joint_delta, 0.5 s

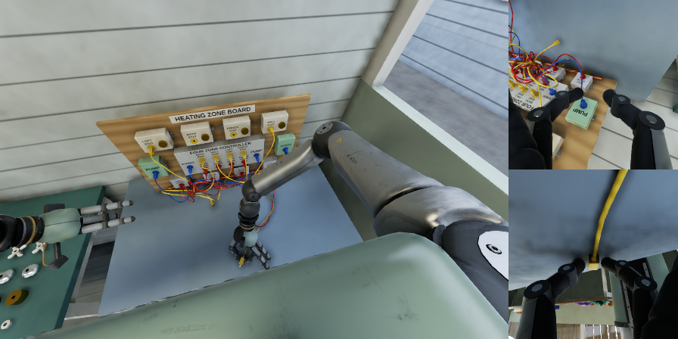R joints 74 15 -127 97 -40 14 -72, 257 -1 19, -52 26 -81, -47 -88 1, 20, tips 0 -20 145, 23 103 129, 0 18 147, -23 102 129. L joints 122 105 -123 129 -62 3 23, 414 369 272, 39 -38 -84, 12 93 -36, 25, tips 0 22 145, 23 -103 129, 0 -20 147, -23 -103 129. Torso joints 858. Base. Camera 126 -15 776, 58 -15 -80, -24 -97 0

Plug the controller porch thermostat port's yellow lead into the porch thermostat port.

R500500500500500500500480t500511497i500500500m500484495r500499501 L500500500500500500500501t500500500i500500500m500499500r500500500 B500500500
